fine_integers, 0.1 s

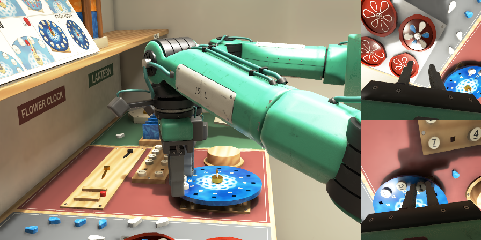R 530 71 51, 0 0 -100, 0 -100 0, 21. L 508 352 137, 0 0 -100, 28 -96 0, 36. Base. Camera 381 1021 435, 17 -95 -26, -99 -16 -3
53029,7120,5111,31406,30,-9,2105,50803,35152,13683,-31096,-4363,29,3611,0,0,0

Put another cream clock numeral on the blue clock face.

53033,7168,5017,31400,36,-21,3,50840,35154,13671,-31096,-4362,35,3611,6,-3,-2
